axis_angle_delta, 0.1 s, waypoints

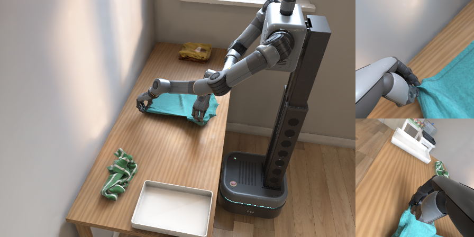R 389 263 93, 1 2 -100, 38 93 2, 0, tips 16 47 120, 24 57 124, 6 56 124, -13 52 121. L 716 182 45, 0 1 -100, -98 18 0, 0, tips 16 -45 120, 25 -59 124, 6 -58 123, -13 -53 121. Base. Camera 292 1527 1208, 13 -74 -66, -98 -18 1

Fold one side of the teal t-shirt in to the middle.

right position: 1.2 2.3 -3.0; rotation: -0.78 -0.49 -0.40 0.2; thumb: 0.5 2.4 -1.3; index: -0.1 -1.8 -0.8; middle: 0.0 -1.0 -0.4; ring: 0.0 0.0 0.0
left position: 0.9 0.7 -0.8; rotation: 0.95 -0.31 -0.03 1.2; thumb: 0.4 -2.4 -1.3; index: -0.2 1.9 -0.8; middle: 0.0 0.9 -0.4; ring: 0.0 0.0 0.0
base: 0.0 0.0 0.0
